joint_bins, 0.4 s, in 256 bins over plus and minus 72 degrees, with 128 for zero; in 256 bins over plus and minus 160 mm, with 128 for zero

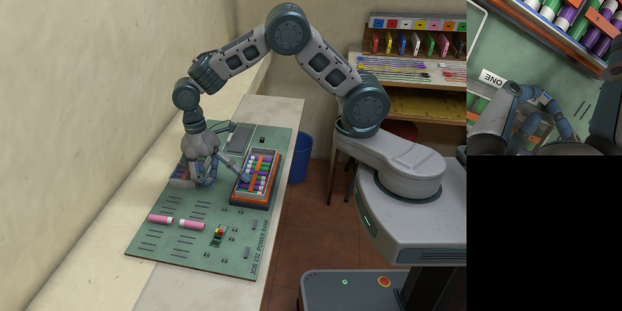R joints 50 -49 40 89 -9 59 -57, 566 -109 29, -15 8 -98, 46 89 0, 18, tips 0 -18 158, 126 0 136, 0 19 158, -20 0 125. Torso joints 562. Base. Camera 458 687 686, 4 -81 -59, -100 -2 -3

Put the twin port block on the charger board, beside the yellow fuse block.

128 128 128 128 128 128 128 4 128 129 128 128 128 128 128 125 127 128 128 128 128 128 128 128
